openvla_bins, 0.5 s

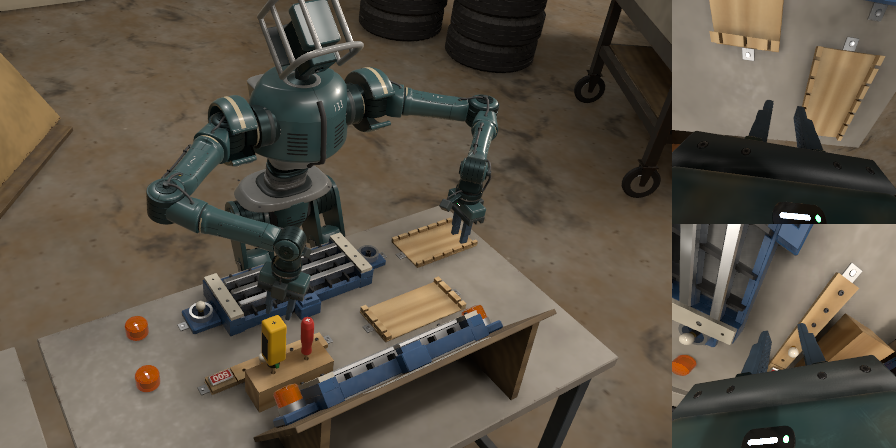R -135 207 1666, -17 79 59, 95 29 -12, 38. L 334 28 1897, -6 79 61, -43 -58 70, 30. Base. Camera 1296, 7 -79 -61

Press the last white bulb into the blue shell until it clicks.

105 182 94 98 163 145 88 128 128 128 128 128 128 70 128 128 128
